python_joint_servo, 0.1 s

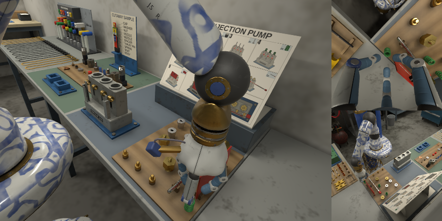R joints 29 32 -29 107 21 46 -85, 341 -347 889, 0 0 -100, 96 29 0, 33, tips 0 -25 146, 21 12 147, -21 12 147. Torso joints 513. Base. Camera 110 -453 1237, 63 56 -54, 69 -72 7
arm.servo_j([0.501, 0.562, -0.498, 1.865, 0.364, 0.807, -1.487])
arm.gripper.move(0.033)
arm.move_thumb(0.000, -0.025, 0.146)
arm.move_index(0.021, 0.012, 0.147)
arm.move_middle(-0.021, 0.012, 0.147)
torso.move(0.513)
base.move(0.000, 0.000, 0.000)

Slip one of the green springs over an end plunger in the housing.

arm.servo_j([0.516, 0.591, -0.477, 1.881, 0.384, 0.757, -1.502])
arm.move_thumb(0.000, -0.024, 0.146)
arm.move_index(0.022, 0.013, 0.147)
arm.move_middle(-0.021, 0.013, 0.147)
